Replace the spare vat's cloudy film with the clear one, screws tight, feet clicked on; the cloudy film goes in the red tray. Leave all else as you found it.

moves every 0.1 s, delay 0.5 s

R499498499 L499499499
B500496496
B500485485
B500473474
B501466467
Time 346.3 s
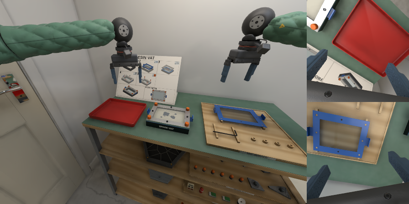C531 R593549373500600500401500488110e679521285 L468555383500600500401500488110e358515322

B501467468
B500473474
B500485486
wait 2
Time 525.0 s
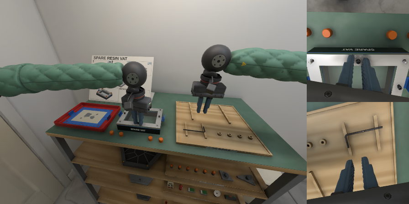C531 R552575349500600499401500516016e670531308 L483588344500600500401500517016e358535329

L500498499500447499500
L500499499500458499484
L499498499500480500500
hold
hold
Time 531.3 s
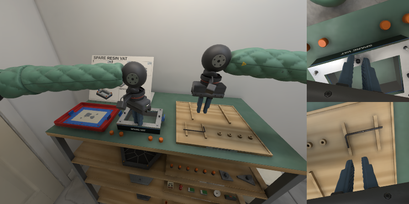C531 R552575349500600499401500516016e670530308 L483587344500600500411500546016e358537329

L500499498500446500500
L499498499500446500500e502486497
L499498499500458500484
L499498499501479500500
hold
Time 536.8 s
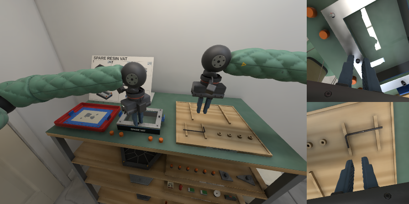C531 R552575349500600499401500516016e670531308 L483588344500600500561500579016e359549332

L499499499500448499500e501491498
L499498499500446499500
L499498499500447500500
L499499499500446500500e501489498
L500499499500446499500
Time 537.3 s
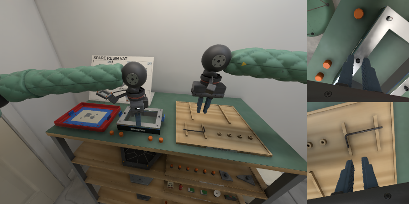C531 R552575349500600499401500516016e670530309 L483588344499600501464499593016e359543331

L500498498500447499500
L499498499500445500500e501488498
L499499499500447500500
L499498499500446500500
L499499499500446500500e501488497
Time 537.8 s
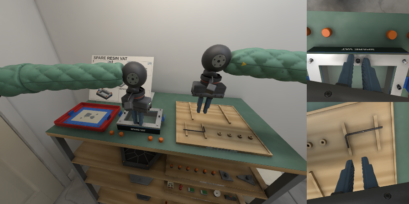C531 R552575349500600499401500516016e670530308 L483588345500600500402500518016e358535329

L499498499501446499500
L499498499501459499484
L500498499500480500500
hold
hold
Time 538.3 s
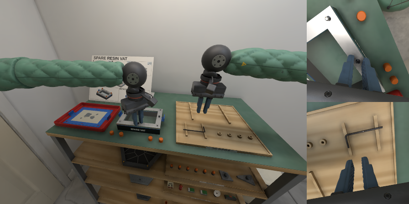C531 R552575349500600499401500516016e670530308 L483587345500600500433500425016e359527327

hold
hold
hold
hold
L499500499500523500500
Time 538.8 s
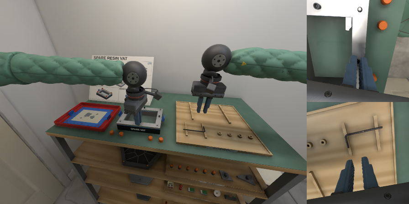C531 R552575349500600499401500516016e670530309 L483587345500600500466500406006e359524326

L499500499500547500500e499515505
L499500499500555499500
L499500499500554499500
L500500499500554500500e501518506
L500500499500554500500
L500500499500555500500
L500500499500554500500e501516505
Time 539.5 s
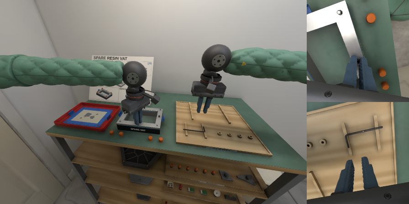C531 R552575349500600499401500516016e670531309 L483587344500600500422500438006e358529327

L500500499500554500500
L500500499500555500500
L500500499500555500500e500516504
L500500499500554499500
L501500499500554499500
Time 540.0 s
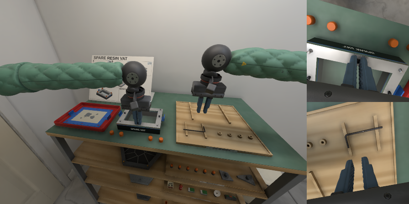C531 R552575349500600499401500516016e670530308 L483587344499600500406500533006e358536329

L501500499500555500500e501515504
L501500499500554500500
L500500499500554500500
L500500499500554499500e500515502
L500500499500556499500
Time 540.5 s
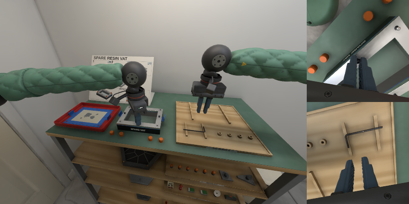C531 R552575349500600499401500516016e670531308 L483587345500600500480500598006e359544331

L500500499500555500500
L500500499500555500500
L500500498500554499500e502514502
L500500498500554499500
L500500498500554500500
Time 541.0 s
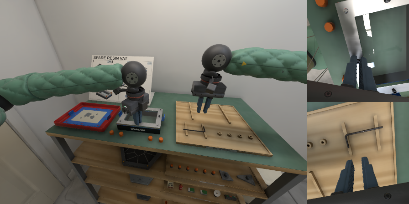C531 R552575349500600499401500516016e670530308 L483587345500600500573500569006e359549332

L500500498500555500500e504514503
L500500498500555500500
L500500498500553500510
L500500499500537500509
L500500499500516499500
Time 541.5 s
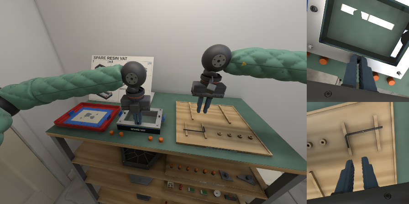C531 R552575349500600499401500516016e670530308 L483587345500600500597500474006e360556333

hold
hold
hold
L499494499e499491499
L499489499500498500500e499479498
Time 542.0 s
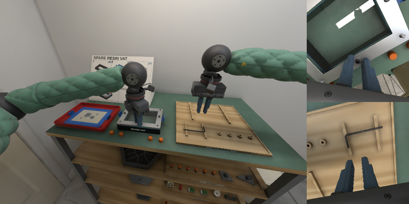C531 R552575349500600499401500516016e670531308 L483588345500600500555500416016e361560334

L499489500500486500500e496473496
L500492502500471500500e497479497
L500493504500461500500e500487499
L500494506500455500500e501491500
L500495508500453500500e501492500
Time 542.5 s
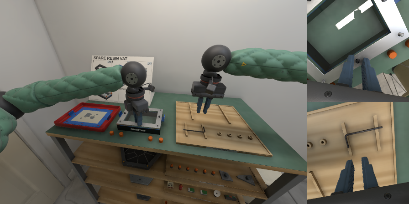C531 R552576349500600499401500516016e670531308 L483586344500600500555500417016e360556333

L501496508500453500500e503492501
L501497508500453500500e501491500
L501497508500452499500e503492500
L501497507500452500500e501492500
L500497508500452500500e503490500
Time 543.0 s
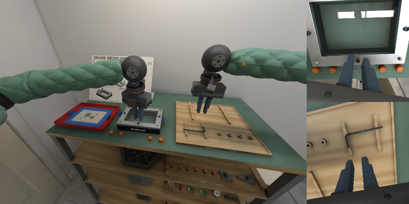C531 R552575349500600499401500516016e670530308 L483583348500600500597500476016e360546332

L501498508501452500500e502490500
L500498508501453500500e504493501
L500498508500454500500e504493501
L501499508500453500500e504492501
L501498508500453500500e504491501
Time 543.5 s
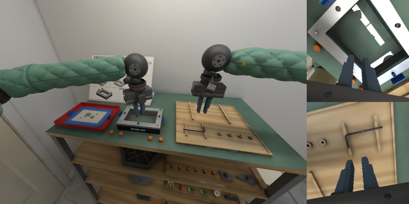C531 R552575349500600499401500516016e670530308 L484582353500600500579500561016e361539332

L501498508500453500500e504492501
L501498508500452500500e504492501
L501498508500452499500e505490500
L501498508501452500500
L500498508501452500500e504500503
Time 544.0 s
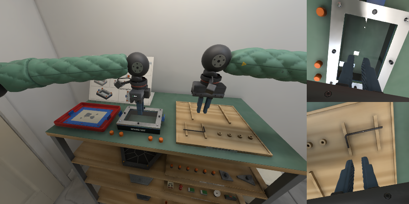C531 R552575349500600499401500516016e670530308 L485582358500600500502500600016e362533331

L501498508500453500500
L500499509500452499500
L501498508500453500500
L500498508500452500500e507490501
L500498508501453500500e506488500
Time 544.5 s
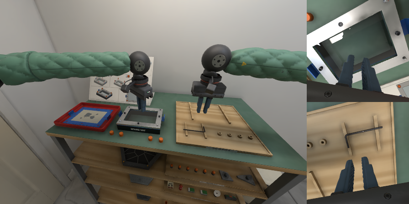C531 R552575349500600500401500516016e670530308 L486581363500600500422499563016e364528331

L501497507501453500500e506489500
L501498508500452500500e507490501
L501498509500453499500e507490501
L501499508500452499500e507490501
L500498507500454500500e509486500
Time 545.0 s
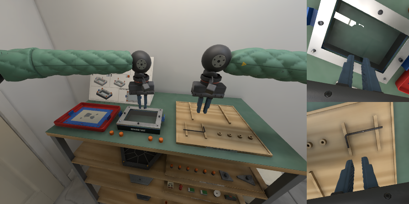C531 R552575349500600499401500516016e670530308 L486581368500600500403500477016e366522330

L500498507501460500500e510482498
L500498505501469500500e508485498
L500498501500484500500
L499498500500495500500
hold
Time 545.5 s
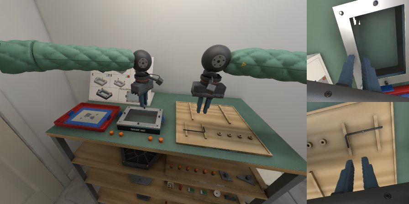C531 R552575349500600499401500516016e670530308 L487581373500600499457499410016e369514329

hold
L500506498
L500513498
L499514499
L499509499500500500484
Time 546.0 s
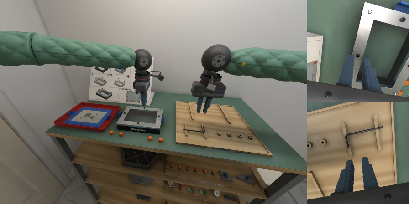C531 R552575349500600499401500516016e670530308 L487581375500600500485500401016e371509328

hold
hold
hold
L499499499500504500500
L499499499500524500500
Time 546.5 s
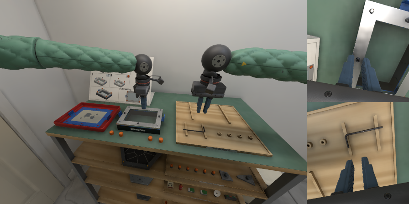C531 R552575349500600499401500516016e670530308 L487587374500600500485500401012e371512329

L499500499500545499500e500517507
L500500499500554499500
L500500499500555500500
L499500498500555500500e499520507
L499500498500554500500
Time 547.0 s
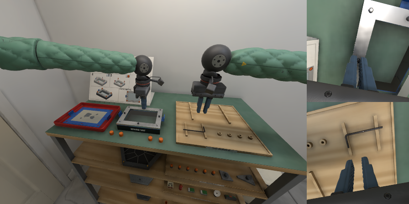C531 R552575349500600500401500516016e670530308 L487587375499600500470500405006e370514330

L499500498500553500500e500518506
L499500498500554500500
L499500498500554500500e500518506
L499500498499553500500
L499500498499555500500e502516506
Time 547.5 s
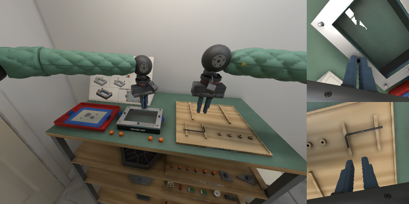C531 R552575349500600499401500516016e670530308 L487587374500600501403500477006e369522332

L499500499500553500500
L499500499500553500500
L499500499500555500500e502515505
L499500499500554500500
L499500499500554500500
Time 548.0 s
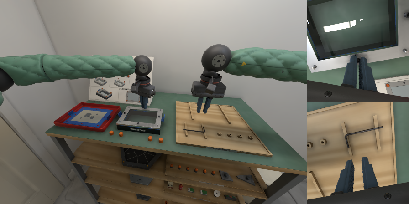C531 R552575349500600499401500516016e670530308 L488587374500600500430500572006e368530334

L499501499500554500500e501514504
L499501499500554500500
L499501499500553500500
L499501499500553500500e502514504
L499501499500553500500
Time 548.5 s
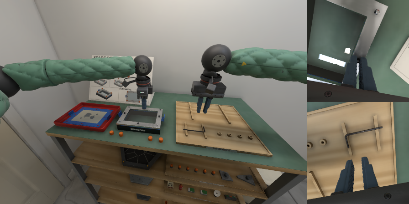C531 R552575349500600499401500516016e670530308 L488587374500600500524500597006e367537336

L499501499500554500500e501513503
L499501499500554499500
L499501499500554499500e503511503
L499501499500553500500
L499501499500552500510
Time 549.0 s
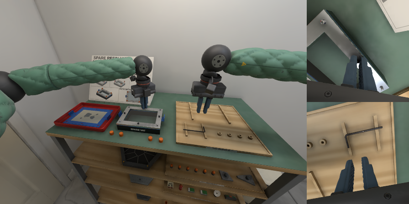C531 R552575349500600499401500516016e670531309 L488587374500600500595500531006e368542337

L500501499500534500500
hold
L500501499500502499500
L499499499500498499500
L499498499500479500500e500497500
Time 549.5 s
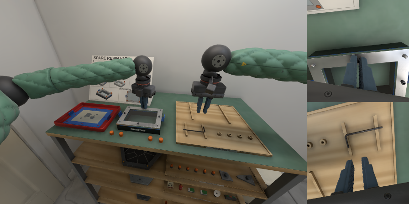C531 R552575349500600499401500516016e670530308 L487587374500600500577500436006e368547338

L499498499500459500500
L499498499500449500500e502492500
L499499499500446500500
L499498499500447500500
L499499499500447500500e501495500
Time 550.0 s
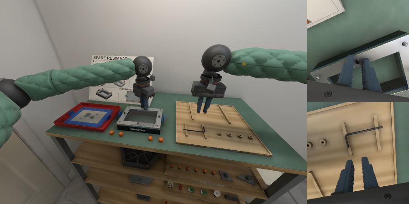C531 R552575349500600499401500516016e670530308 L488587374500600500578500438016e368547337

L499498499500445500500
L499498499500446500500e502492500
L499499499500446500500
L500499499500445500500e502492500
L500499499500446500500
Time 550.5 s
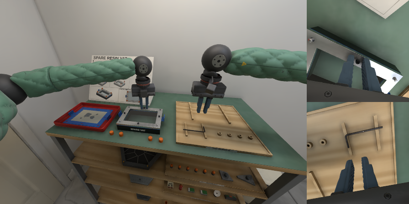C531 R552575349500600499401500516016e670530308 L487588374500600500595500531016e367542337

L499498499500446500500e504491500
L499498498500447500500
L499498499500446500500e504491500
L499499499500446500500
L499499499500446500500e502491499
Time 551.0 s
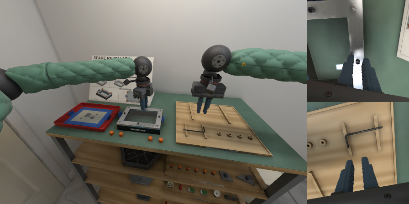C531 R552575349500600499401500516016e670531308 L488588375500600500522500598016e367537336

L499498499500447500500
L500498499500447500500e502490499
L500499499500445500500
L499498499501445500500
L499499498501447500500e503488498
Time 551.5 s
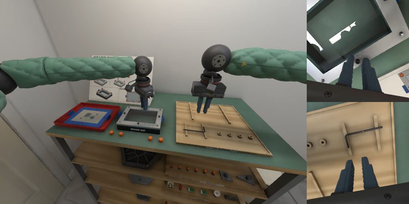C531 R552575349500600499401500516016e670530308 L487588374500600500429500570016e368530334

L499498498500447499500
L499498499500444499500e504488498
L499498500500445500500
L500498499500445500500e507487499
L500498499500446500484
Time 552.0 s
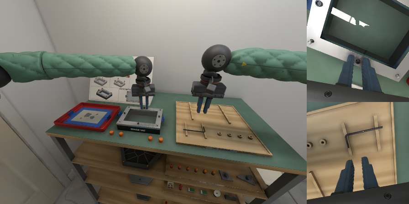C531 R552575349500600499401500516016e670530308 L488588374500600500403500477016e369523332

L499499498500463500500
hold
L499499499500498500500
hold
hold
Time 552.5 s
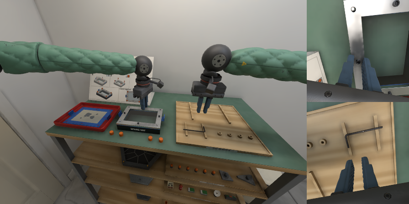C531 R552575349500600499401500516016e670530308 L488587375500600500472500404016e370514330

L499499499500524500500e502508505
L499499499500547500500
L499499499500556499500e498520507
L499499499500556499500
L499499499501556500500
L499499499501554500500e499518506
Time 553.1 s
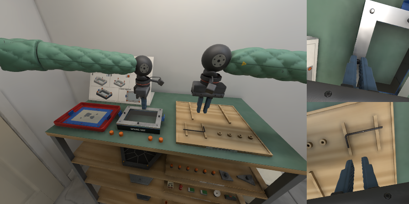C531 R552575349500600499401500516016e670530308 L488587375500600500480500402007e370514330

L499499499500553500500
L499499499500553500500e501516506
L499499499500554500500
L500499499500553500500e502516506
L500499499500555500500
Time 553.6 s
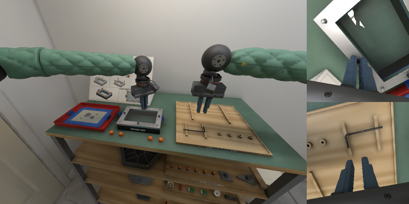C531 R552575349500600499401500516016e670530308 L487587374500600501405500468007e368523332

L500499499500553500500e501516505
L500499499500554500500
L500499499500553500500e500514504
L500499499500554499500
L500499499500554499500e501514504
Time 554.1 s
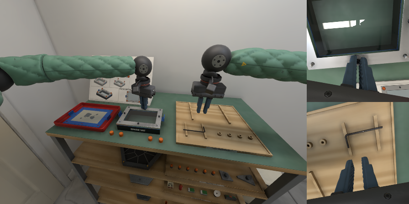C531 R552575349500600499401500516016e670530308 L487587374500600500423500563007e368531334

L500499499501553500500
L500499499501554500500
L500499498500554500500e502514504
L500499498500553499500
L500499498500554499500e502512503
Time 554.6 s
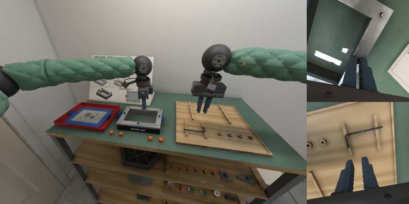C531 R552575349500600499401500516016e670530308 L487587375500600500514500599007e367537335

L500499498500554500500
L500499498500554500500
L500499498500555500500e501512503
L499499498500554500500
L499499498500551500510
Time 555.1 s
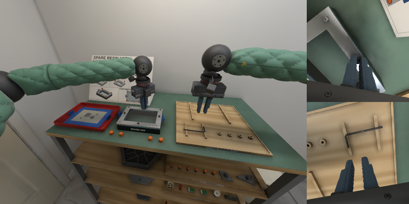C531 R552575349500600499401500516016e670530308 L487587374500600500591500541007e367542336

L499499499499532500509e501508502
L499499499499512500500
hold
L500499498500497500500
L500499499500479500500
